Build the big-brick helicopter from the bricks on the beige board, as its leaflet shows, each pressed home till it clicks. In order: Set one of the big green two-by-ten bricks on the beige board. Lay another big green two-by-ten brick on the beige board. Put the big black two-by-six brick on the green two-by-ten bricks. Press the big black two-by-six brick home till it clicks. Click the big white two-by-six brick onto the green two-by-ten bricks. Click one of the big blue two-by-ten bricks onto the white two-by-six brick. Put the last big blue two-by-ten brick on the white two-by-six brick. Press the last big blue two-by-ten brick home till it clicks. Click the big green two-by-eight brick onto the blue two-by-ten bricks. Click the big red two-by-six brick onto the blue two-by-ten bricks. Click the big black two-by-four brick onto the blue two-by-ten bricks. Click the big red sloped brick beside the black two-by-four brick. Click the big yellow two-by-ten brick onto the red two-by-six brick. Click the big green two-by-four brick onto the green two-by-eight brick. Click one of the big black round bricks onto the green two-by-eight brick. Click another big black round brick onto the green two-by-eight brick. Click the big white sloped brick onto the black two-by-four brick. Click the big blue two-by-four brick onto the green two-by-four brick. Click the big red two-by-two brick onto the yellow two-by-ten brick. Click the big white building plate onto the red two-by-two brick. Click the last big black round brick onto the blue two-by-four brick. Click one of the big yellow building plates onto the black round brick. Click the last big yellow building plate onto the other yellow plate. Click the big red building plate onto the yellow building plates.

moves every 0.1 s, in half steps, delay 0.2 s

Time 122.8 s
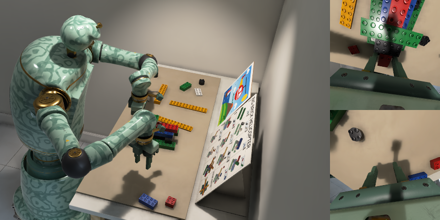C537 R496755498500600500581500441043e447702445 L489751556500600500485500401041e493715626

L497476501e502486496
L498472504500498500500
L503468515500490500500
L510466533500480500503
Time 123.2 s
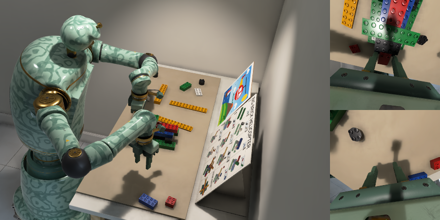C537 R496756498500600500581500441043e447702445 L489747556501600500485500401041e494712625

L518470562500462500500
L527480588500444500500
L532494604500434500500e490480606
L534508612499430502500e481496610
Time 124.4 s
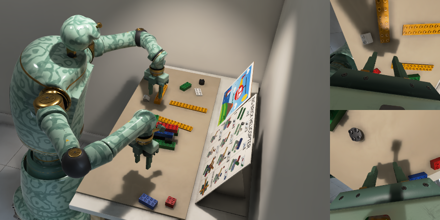C537 R496755498500600500581500441043e447702445 L506752615501600499591499459044e476708683

L506508519502486501500
L502502505
hold
hold
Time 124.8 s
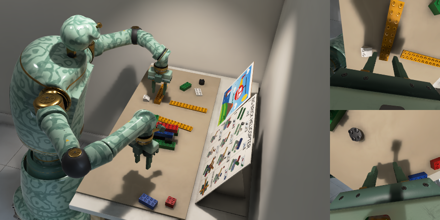C537 R496755498500600500581500441043e447702445 L509755624500600500597500477044e474708686

hold
hold
L498498499
hold
L498498499
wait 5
L499510502498500499500
L499522502
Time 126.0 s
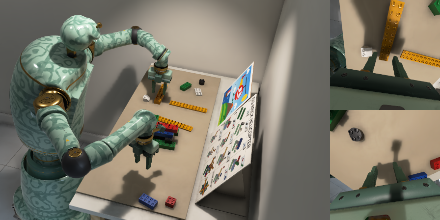C537 R496755498500600500581500441043e447702445 L509755624500600500597500477044e474708686

L500534500
L500540500500498500500
L500534500
L497522501
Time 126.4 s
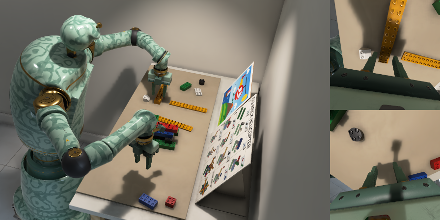C537 R496755498500600500581500441043e447702445 L509761624500600500597500477044e473712686

hold
hold
L500500500
L500500500500500500460
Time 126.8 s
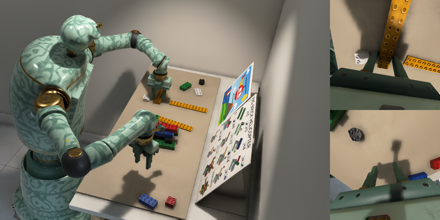C537 R496755498500600500581500441043e447702445 L509765624500600500597500477044e473714686

L500498500500500500460
L498498499500500500461
hold
hold
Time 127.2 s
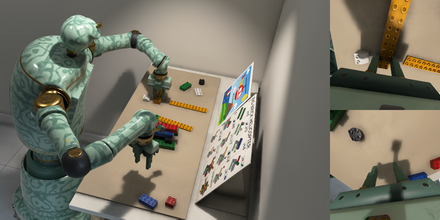C537 R496755498500600500581500441043e447702445 L509765624500600500597500477031e473714686

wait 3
L499476497500502500500
L501450489500508500500
L507422467501520498500
L509408441501534498500
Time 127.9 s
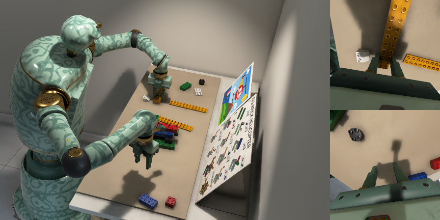C537 R496755498500600500581500441043e447702445 L509760623500600500597500475031e474711685

L515412415500550500500
L518430396500560500500e559470405
L520460388500566500500e555492391
L519486385501568498500e545510388
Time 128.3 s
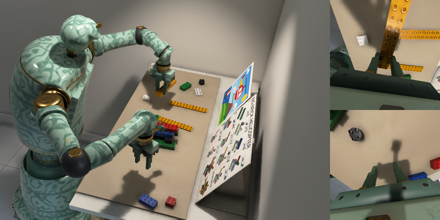C537 R496755498500600500581500441043e447702445 L513742605500600500582500443031e485702670

L519496385499566497500e536520388
L519500385498566499500
L521502386498568499500
L521500386499566497500
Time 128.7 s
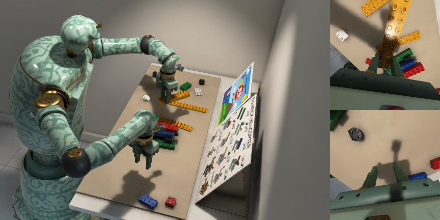C537 R496756498500600500581500441043e447702445 L517740580499600500542501409031e493704645

L518500391499562497500
L516502404499556497500
L512510432497540496500e486510426
L509514459497524496500
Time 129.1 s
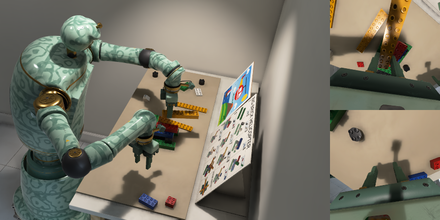C537 R496755498500600500581500441043e447702445 L522740556499600501496501400031e493707618

L504510484499512497500
hold
hold
L499500502
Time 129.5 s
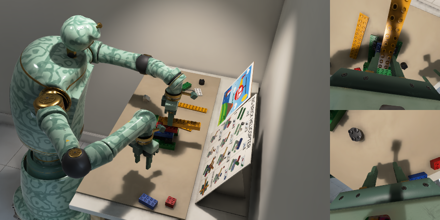C537 R496756498500600500581500441043e447702445 L523742550500600500484500401031e491708612

hold
hold
L502500501
hold
hold
